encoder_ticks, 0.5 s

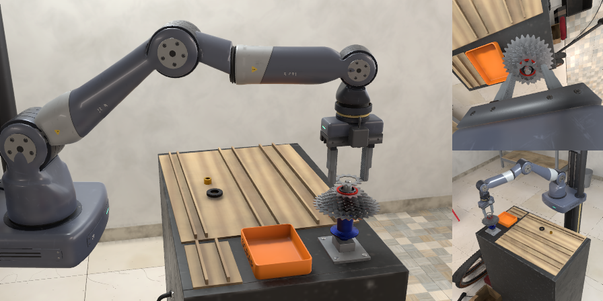R joints 3 63 27 0 90 74, 708 -38 173, 0 0 -100, 98 21 0, 57. Torso joints 583. Base. Camera 508 -1065 624, -4 93 -36, 100 4 -1
2087,2770,2351,2050,3071,2895,57,583,0,0,2048

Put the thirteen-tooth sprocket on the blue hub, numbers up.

2087,2773,2369,2049,3050,2895,47,583,0,0,2048
